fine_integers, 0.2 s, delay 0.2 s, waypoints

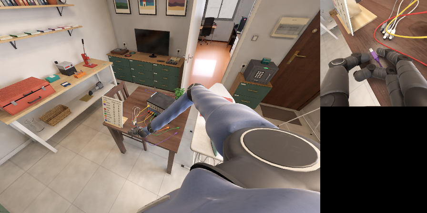R 832 -182 767, 74 13 -66, -2 -98 -22, 0, tips 0 -20 169, 15 17 178, -15 -25 119. Base. Camera 127 -52 1733, 61 -39 -69, -54 -84 0
83164,-18170,76653,-26938,1641,-11851,0,0,-2039,16888,1517,1662,17810,-1517,-2531,11891,0,0,0

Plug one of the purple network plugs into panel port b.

83198,-18103,76207,-26949,1715,-11953,0,0,-1965,16801,1517,1649,17814,-1517,-2528,11879,8,4,-2
